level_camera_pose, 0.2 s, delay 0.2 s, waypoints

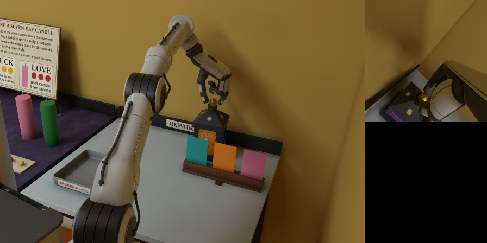R 141 570 1315, 0 100 0, 99 0 -16, 17, tips 21 39 177, 21 94 178, 9 62 105, -14 57 94, -30 55 84. Base. Camera 1667, 2 45 89, 100 -4 0
R535643579500600500599500484017t500500500i500500500m500500500r500500500l500500500 B500500500

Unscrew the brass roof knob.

R535643579499600500599501484009t499503500i501493500
